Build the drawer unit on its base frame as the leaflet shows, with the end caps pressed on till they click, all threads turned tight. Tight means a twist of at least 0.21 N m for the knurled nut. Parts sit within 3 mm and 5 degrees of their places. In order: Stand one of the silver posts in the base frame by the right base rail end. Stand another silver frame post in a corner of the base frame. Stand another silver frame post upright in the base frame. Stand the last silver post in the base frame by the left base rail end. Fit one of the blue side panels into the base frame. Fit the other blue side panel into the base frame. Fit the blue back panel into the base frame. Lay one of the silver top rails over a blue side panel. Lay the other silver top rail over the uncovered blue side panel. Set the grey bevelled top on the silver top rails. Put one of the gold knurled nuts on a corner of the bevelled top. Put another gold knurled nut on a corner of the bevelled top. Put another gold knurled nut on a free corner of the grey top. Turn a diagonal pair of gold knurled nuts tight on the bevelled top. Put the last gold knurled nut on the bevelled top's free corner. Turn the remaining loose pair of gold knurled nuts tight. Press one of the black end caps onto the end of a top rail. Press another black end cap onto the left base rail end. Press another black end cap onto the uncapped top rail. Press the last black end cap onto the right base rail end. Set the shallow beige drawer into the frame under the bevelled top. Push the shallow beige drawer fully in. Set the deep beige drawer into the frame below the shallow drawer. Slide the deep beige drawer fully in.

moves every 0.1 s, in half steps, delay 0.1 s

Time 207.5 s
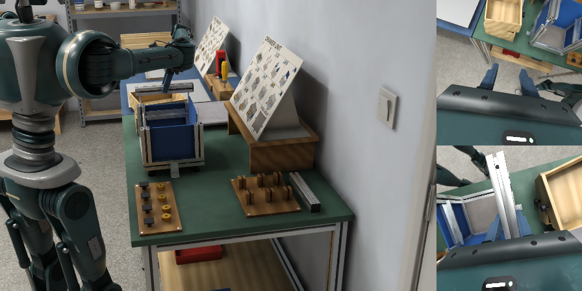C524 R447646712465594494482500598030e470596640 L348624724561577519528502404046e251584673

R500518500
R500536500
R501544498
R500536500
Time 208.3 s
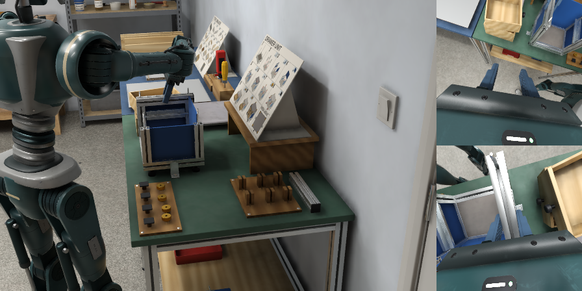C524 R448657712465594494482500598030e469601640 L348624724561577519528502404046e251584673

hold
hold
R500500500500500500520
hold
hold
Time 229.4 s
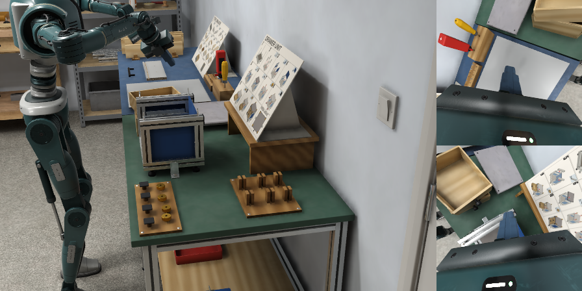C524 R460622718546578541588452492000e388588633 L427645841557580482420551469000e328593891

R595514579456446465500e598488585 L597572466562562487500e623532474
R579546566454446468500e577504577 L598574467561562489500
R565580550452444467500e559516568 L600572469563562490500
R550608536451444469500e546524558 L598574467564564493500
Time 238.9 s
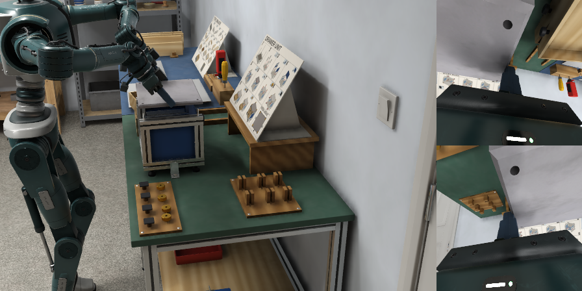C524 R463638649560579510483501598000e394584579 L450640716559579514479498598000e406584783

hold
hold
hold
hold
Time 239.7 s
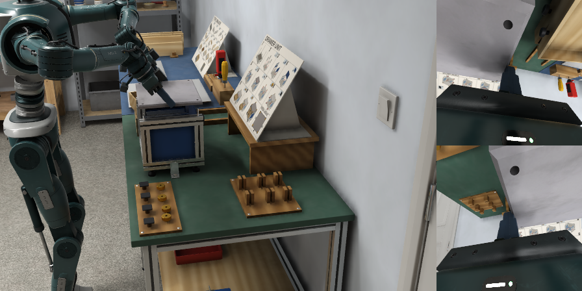C524 R462639650560579510483501598000e394584579 L450641717559579514479499598000e406584783

R488510537 L495508464488508497500
R488504537 L497504463
hold
hold
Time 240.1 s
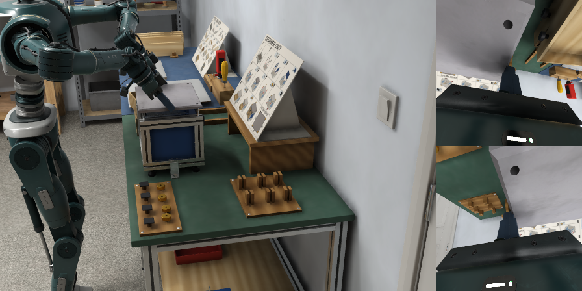C524 R462642650560579510482501598000e394585579 L449644717559579515478498598000e406586782

hold
R491496537512488500500 L497494463488508497500
R493500538 L497498463
R493502538511488502500 L499502464
R492504540 L501506465
R490504539 L499504464488508497500
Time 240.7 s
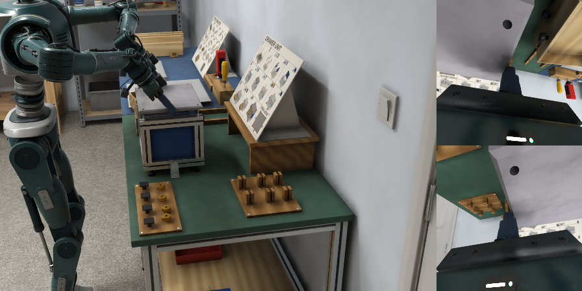C524 R463643650560579511481501598000e394585579 L449644716559579515478498597000e407587782

R488506537 L499504464
R488506537 L500504462
R488506537 L499506464
R488506537 L499502464
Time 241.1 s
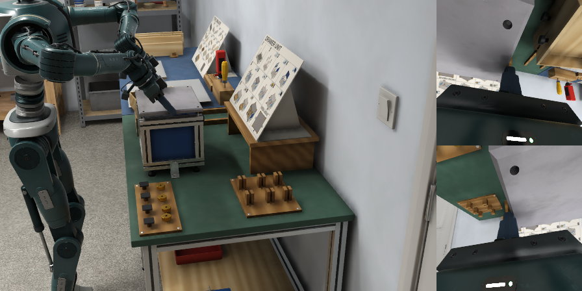C524 R463645650560580511481501598000e395586580 L449647717559579515477498597000e407588781

R488506537 L499502464
R490506539 L500504462
R490504539 L500504462
R488504537 L500504462
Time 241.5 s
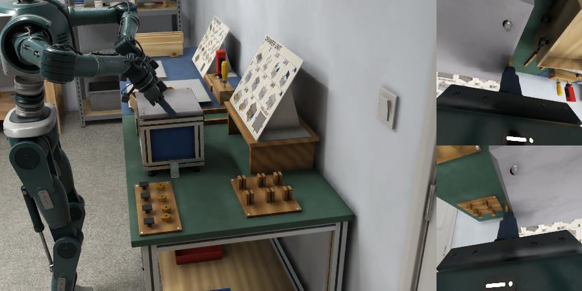C524 R463648650560580511481501598000e395586580 L449649717559579515477498597000e407589781

R488506537 L499504464
R490506539 L499504464
R490504539 L500504462
R490504539 L500504462
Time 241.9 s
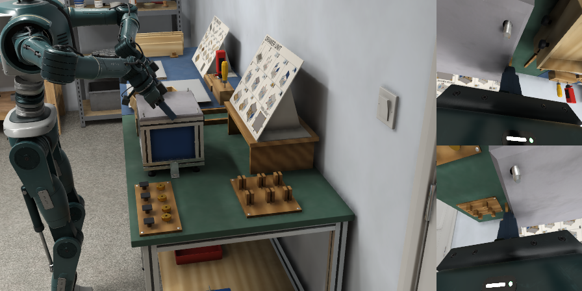C524 R463650650560580511481501598000e396587580 L449651717559579515477498597000e407590781

R500500500500500500500 L500500500500500500500
hold
hold
R500502504
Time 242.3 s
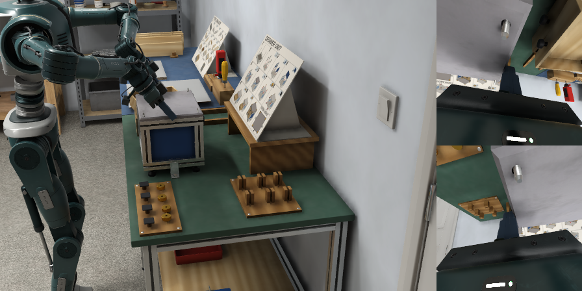C524 R463650649560580509482503598000e396587580 L449651717559579517476497597000e407590781

hold
R500500504502498501540 L500500496
R498496496502498501540 L494494501
R494490487502498501540 L485484509
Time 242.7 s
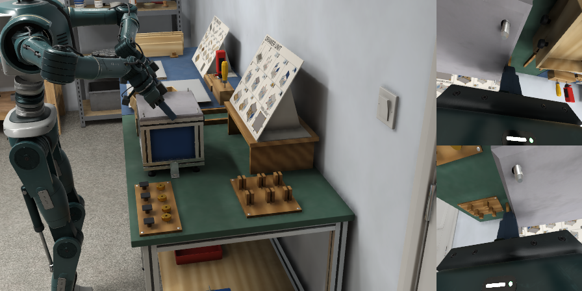C524 R463650649560580509482502598002e396587580 L449651717559579516477498597000e407590781

R480476471506504506533 L471460520488492500500
R468464454509512513500 L460436529476478497500
R464490437513524525500 L459422543460464496500
R475534427515536536500 L463416555448450496500
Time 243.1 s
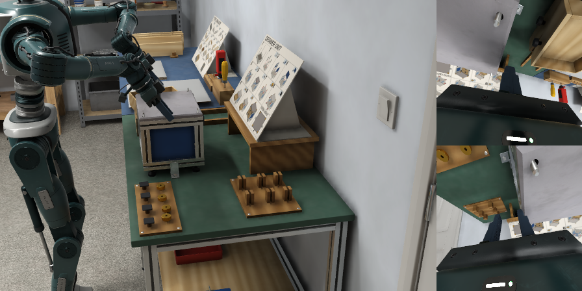C524 R460646643557582510485499599039e388587576 L444644721559580513470506595000e405588788

R485578434514542542500 L468416565441442496500
R488602452511544542500 L467418567438442497500
R486614465507544542500 L463426574440440498500
R487614468506546539500e557506526 L463438578441440500500
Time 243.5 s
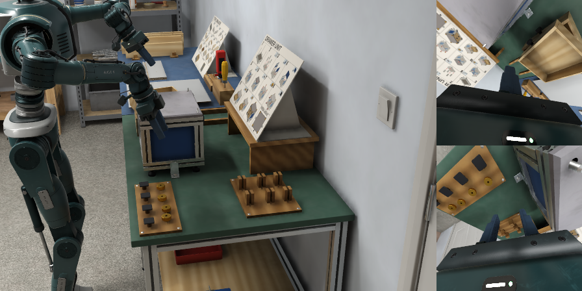C524 R456659630534594506515488598044e386589575 L437626733558581503440541568000e394587806

R487608468503544537500 L459456583440440502500
R489594472501538532500 L455474590437440506500
R491572480498530525500 L451490597441442508500
R492552486498522518500 L450498601440442509500
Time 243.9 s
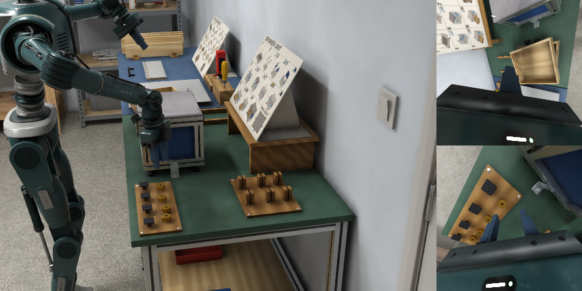C524 R453681624509600503547493588044e397591581 L428616751558581492421559515000e373590824

R495528492499512509500 L450506601440442512500
R498510496 L450512598441442515500
L449518596441444515500
L451526597442444518500
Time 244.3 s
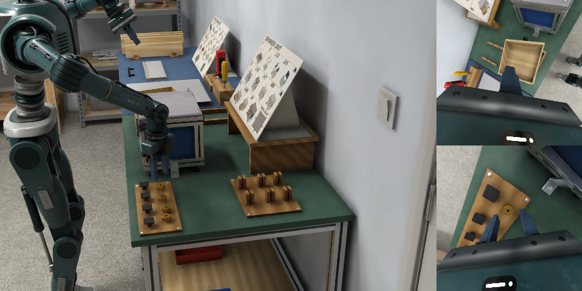C524 R452689622501600502556497583044e401593583 L418617772557580481422546457000e337590836

L455528590446448518500e360466471
L462526580453454518500
L472522560464466513500
L481516542476476508500
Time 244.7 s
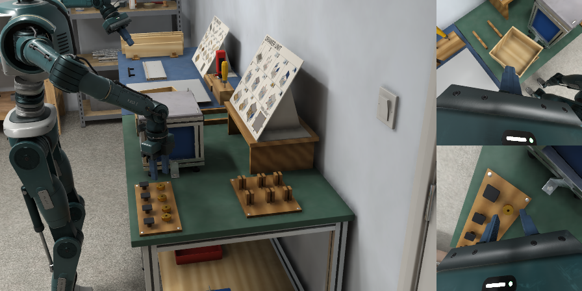C524 R452689622501600502556497583044e400594583 L408622790556578472442513420000e306583831

L488510523487486506500
hold
hold
hold
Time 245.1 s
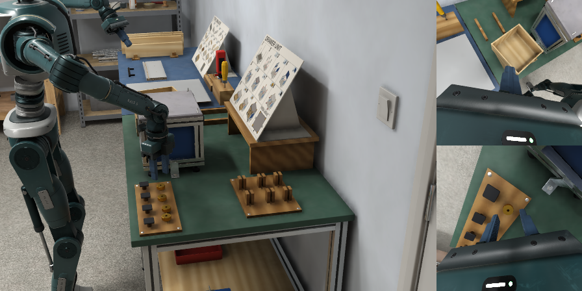C524 R452688622502600502556497583044e400593583 L405625796556577469452501413000e300581829

R499514497499500502500
R500526496497502501500
R500538496
R499542497
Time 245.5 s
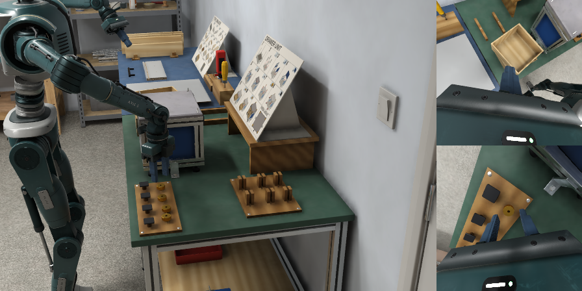C524 R452691621501600501556498583044e401594584 L405625796556577469451501413000e300581829

R498538499e516512515
R500528500
R502516501
hold
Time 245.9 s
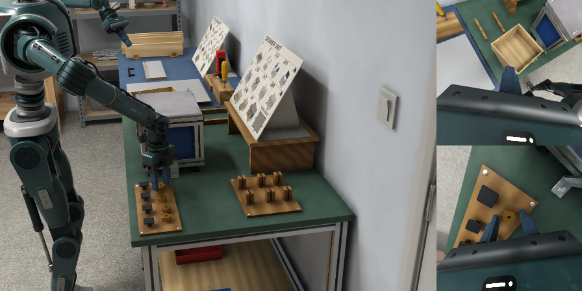C524 R453699621501600501557498582044e404597587 L405625796556577469451501413000e301581829

R500500500
hold
R500500500500500500460
R500500500500500500460
R500500500500500500460
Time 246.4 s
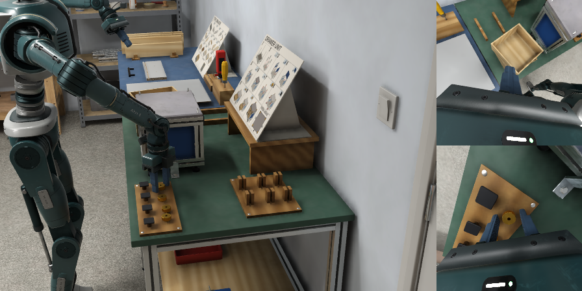C524 R452700621501600501557498582044e404597587 L405625796556577469451501413000e301581829

R500500500500500500465
hold
hold
R500496500
R501476503
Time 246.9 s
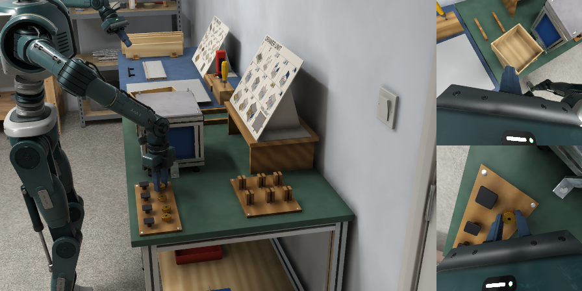C524 R452700621501600501557499582027e404597587 L405625796556577469451501413000e301581829

R502452508
R505422522500498500500
R507402538
R509388546499496502500e499462494
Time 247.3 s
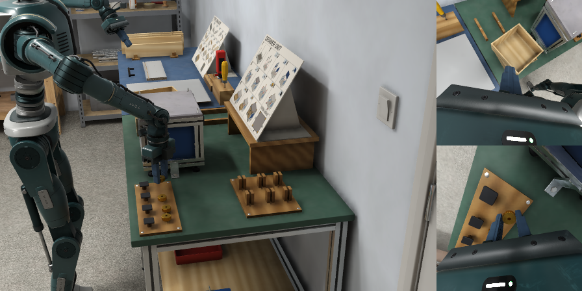C524 R453690623501600501556498583027e402594585 L405625796556577469451501413000e301581829

R510382551499496502500e503462502
R511380554499496502500e509460508
R510378556502496501500
R510380556502494501500
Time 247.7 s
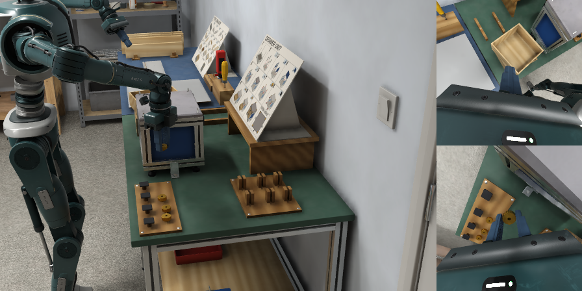C524 R455666633501600501554499584027e402586585 L405625796556577469451501413000e301581829

R511380557
R512382560500494500500
R513392565500490500500e534454540
R517424589500480500500e550456563
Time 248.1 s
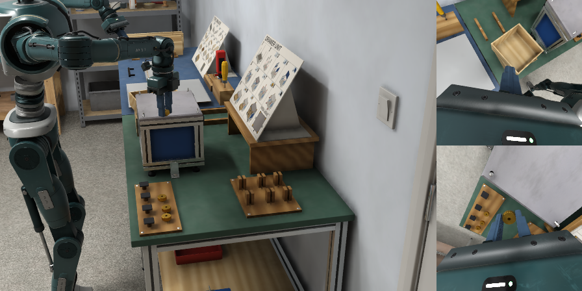C524 R457641645501600502551498586027e406579589 L405625796556577469451501413000e301582829

R523458614500472500500
R526486628500464500500
R527496630500462500500
R525506629500460500500e554494610
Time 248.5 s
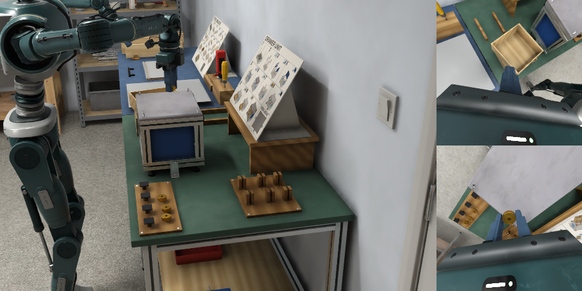C524 R461630667500600501534499594027e418572605 L405625796556577469451501413000e301581829

R524512631501460498500e545498613
R525522629501460498500e539510619
R525530625501462498500e530522618
R525534618503464499500e521528617
